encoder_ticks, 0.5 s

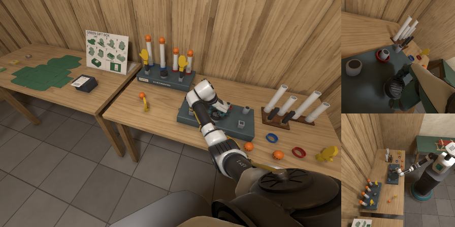R joints 29 21 67 -19 -106 100, 445 -501 100, 0 0 -100, -43 -90 0, 61, tips 14 8 124, 24 83 125, 7 84 126, -11 42 56, -22 42 51. Torso joints 420. Base. Head -25 48. Camera 67 -38 721, 60 -28 -75, -42 -91 0
2375,2282,2810,1837,846,3186,61,14,8,124,24,83,125,7,84,126,-11,42,56,-22,42,51,420,0,0,2048,1764,2595

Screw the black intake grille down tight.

2121,2428,3116,2075,1153,2704,63,14,7,124,24,83,125,7,85,126,-11,43,56,-21,42,51,420,0,0,2048,1764,2595
